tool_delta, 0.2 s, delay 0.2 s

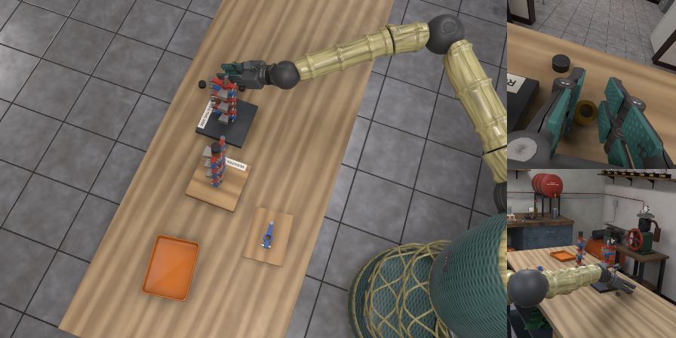R -38 1326 863, -81 50 32, 36 -1 93, 27. Camera 1364, 4 93 37, 100 -4 0

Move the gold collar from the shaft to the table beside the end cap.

R493500504500500500473
